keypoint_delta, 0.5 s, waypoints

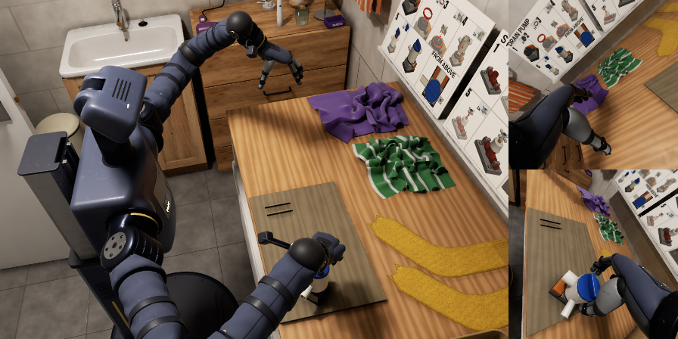R 94 902 543, 1 100 1, 48 -1 88, 68, tips 15 5 125, 24 88 125, 6 88 125, -10 40 66, -21 39 60. L 30 760 1085, 0 100 0, -99 0 -14, 96, tips 15 12 123, 21 -106 124, 4 -106 125, -13 -107 122, -28 -104 102. Camera 1050, -4 72 69, 100 6 0

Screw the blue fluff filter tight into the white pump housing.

R502501500585500497408500504t500500500i500501500m500500500r500500500l500501499 L500500500
